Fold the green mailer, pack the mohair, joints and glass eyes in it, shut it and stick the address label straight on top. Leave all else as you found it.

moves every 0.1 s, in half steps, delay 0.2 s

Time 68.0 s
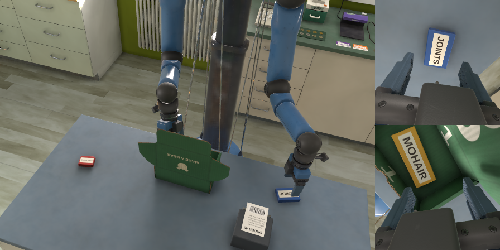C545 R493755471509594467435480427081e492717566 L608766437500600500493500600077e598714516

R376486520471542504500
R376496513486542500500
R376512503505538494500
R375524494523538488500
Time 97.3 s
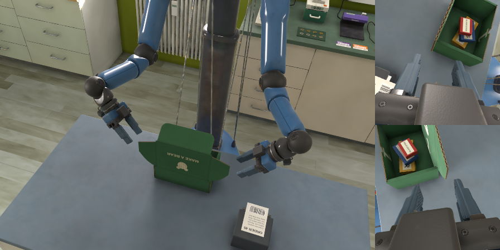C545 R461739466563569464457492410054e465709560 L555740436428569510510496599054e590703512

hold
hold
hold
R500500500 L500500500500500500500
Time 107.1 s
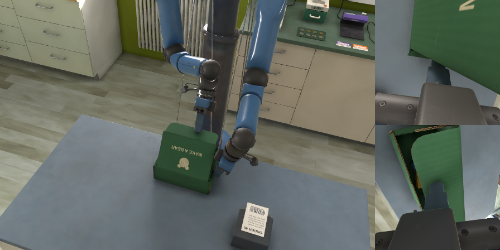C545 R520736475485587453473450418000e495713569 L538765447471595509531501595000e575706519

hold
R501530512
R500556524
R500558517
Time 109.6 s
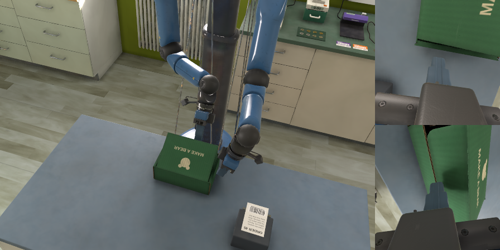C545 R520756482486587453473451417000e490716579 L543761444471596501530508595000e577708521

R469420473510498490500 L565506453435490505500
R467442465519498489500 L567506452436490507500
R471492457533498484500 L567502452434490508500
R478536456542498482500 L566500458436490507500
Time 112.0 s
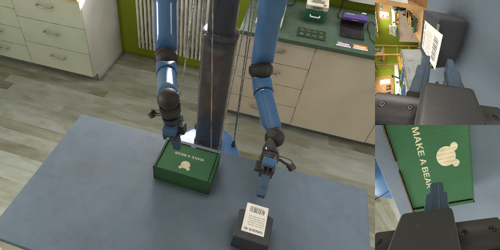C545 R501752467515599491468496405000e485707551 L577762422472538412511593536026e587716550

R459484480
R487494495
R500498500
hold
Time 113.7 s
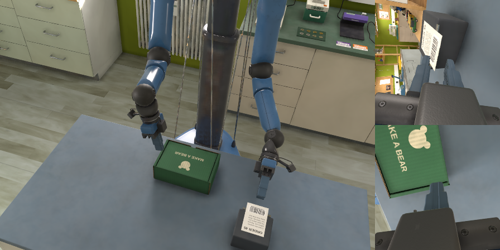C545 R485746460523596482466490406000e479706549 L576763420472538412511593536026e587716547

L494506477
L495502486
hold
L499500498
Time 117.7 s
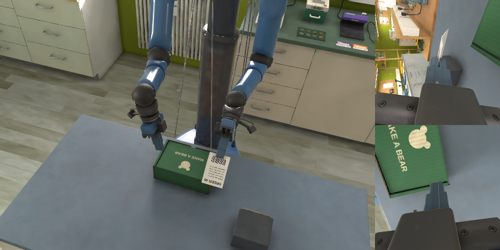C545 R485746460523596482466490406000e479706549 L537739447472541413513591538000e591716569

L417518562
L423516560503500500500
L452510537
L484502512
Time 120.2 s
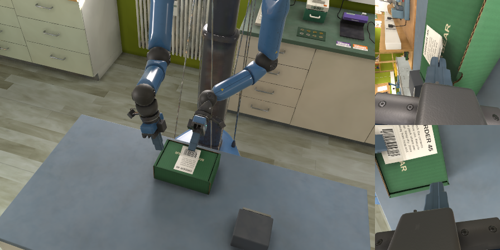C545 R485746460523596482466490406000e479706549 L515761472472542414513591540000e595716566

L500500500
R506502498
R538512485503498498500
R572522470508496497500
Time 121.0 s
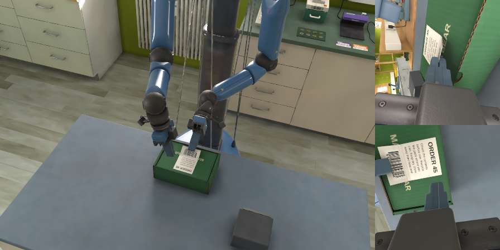C545 R498750455525596487468496405000e483702542 L515761472471542414513591540000e596716566

R518558494502500499500
R504536499 L498498501500500500510
R500516500 L500498500500500500509
hold
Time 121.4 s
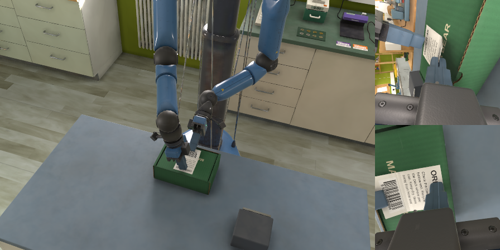C545 R508763451526596492469500405000e487697535 L515761472471543414513591540000e596716566

hold
hold
hold
L500502503
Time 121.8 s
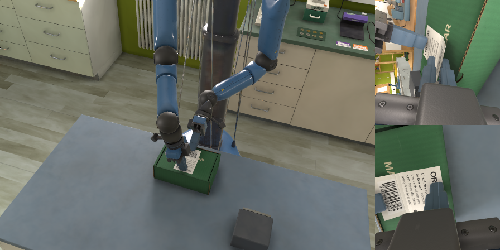C545 R508763451526596491469500405000e487696535 L515761472471542414513591540009e595716566

L504500516
L517498527502500499491
L541494512517498493500
L562490490533498488500
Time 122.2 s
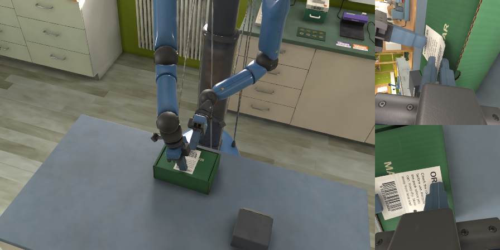C545 R508763451526596491469500405000e487696535 L515761474471542414513591540009e597716567

L563500467544500486500
L553514454544500486500
L529522465530502491500
R500512503 L507528483
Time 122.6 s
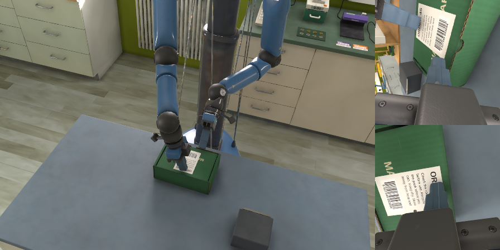C545 R508763451526596491469500405000e487696535 L527760474476562425519579559000e598715572

R504510519 L499522496
R512510541
R518510556
R519510560
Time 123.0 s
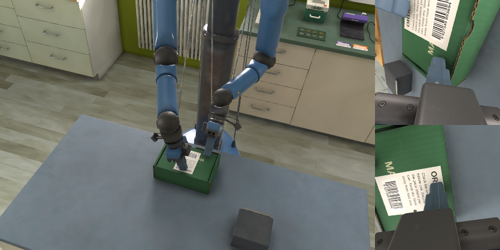C545 R508763452526596491468499405000e487697536 L531764469478572434523570568000e594716570

R520510562
R520510562
R519510560
R515508556
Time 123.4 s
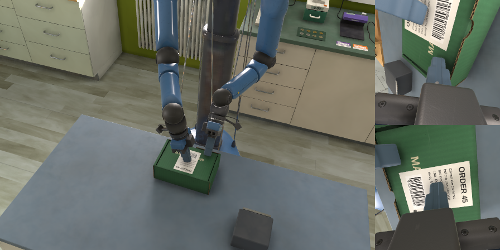C545 R512763463525596490468498405000e488705548 L531764469478571434523570568000e594716570

R510510537
R504510516
hold
hold
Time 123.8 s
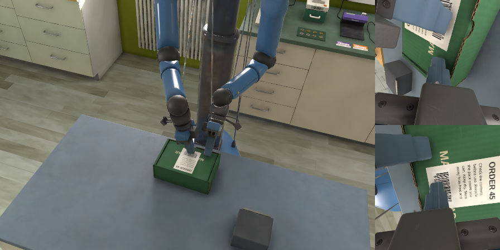C545 R515764473526596490469498405000e488710558 L531764469478571434523570568000e594716570

hold
R496490505 L501490504
R491466511502500499540 L507470510503500500540
R469440529502500499540 L538442512500500500540
R449426556502500499540 L572426515500500500540
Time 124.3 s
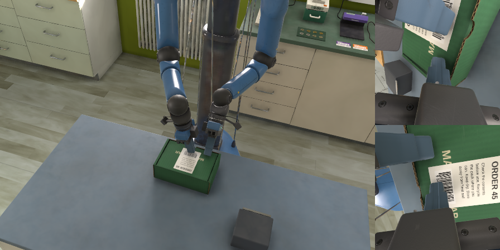C545 R515763474526596491469500405000e488710558 L531763469478572434523570568000e594716570

R443420568500500500540 L585418515500500500540
R445426567500500500540 L581422513500500500540
R465456540500500500530 L550454508500500500540
R487486512 L517486500499498498534
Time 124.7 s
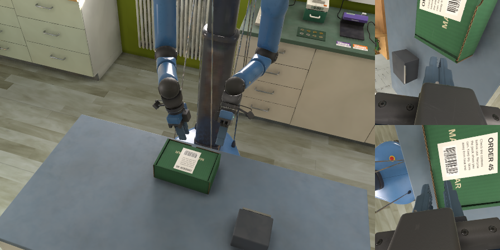C545 R506748484526596491469500405030e485713566 L544748472478572435523569569012e597714579

hold
L499502496500500500500
hold
hold
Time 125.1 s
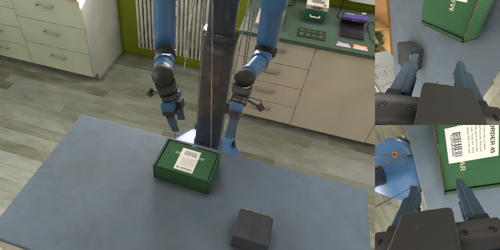C545 R502743489526596491468500405060e484714569 L550742473479572434523569569060e597713583

hold
hold
hold
R499502496
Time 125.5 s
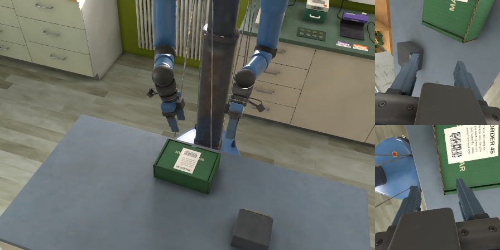C545 R502743489526596491469500405060e484714569 L550742473478572434523569568060e597713583

hold
hold
hold
hold
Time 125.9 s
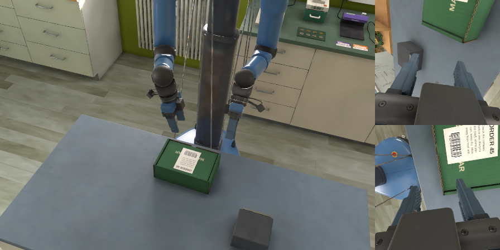C545 R502743488526596491469500405060e484714569 L550743473478572434523569569060e597713583

hold
hold
hold
hold
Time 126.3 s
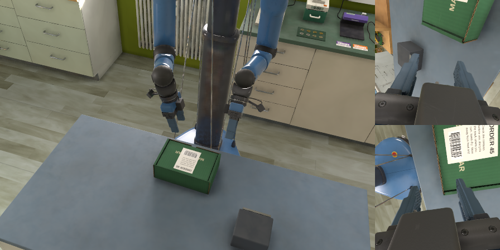C545 R502743489526596491469500405060e484714569 L550742473478572434523569569060e597713583

hold
hold
hold
hold
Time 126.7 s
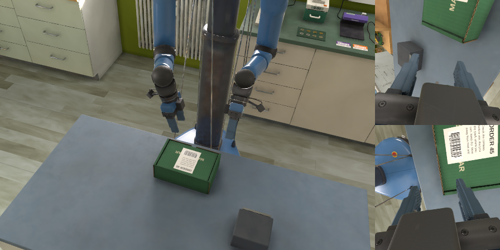C545 R502743488526596491469500405060e484714569 L550742473478572434523569569060e597713583

hold
hold
hold
hold
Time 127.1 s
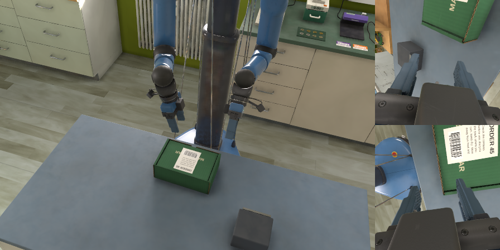C545 R502743489526596491469500405060e484714569 L550742473478572434523569569060e597713583

done
